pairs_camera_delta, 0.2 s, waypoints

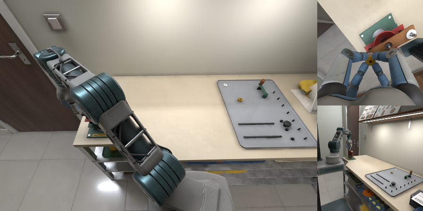R -357 10 705, 0 62 78, 24 76 -60, 21, tips 0 -20 156, 21 0 156, 0 21 156, -20 0 156. Base. Head -3 52. Camera 734, 0 -62 -78

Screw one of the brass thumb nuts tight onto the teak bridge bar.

position x=+0 y=+4 z=+5 grip=-15 thumb thumb_x=+0 thumb_y=+5 thumb_z=-2 index index_x=-8 index_y=-1 index_z=-3 middle middle_x=+0 middle_y=-10 middle_z=-5 ring ring_x=+7 ring_y=-1 ring_z=-3 | base forward=+0 left=+0 turn_left=+0.0 | head pan=+0.1 tilt=+0.0
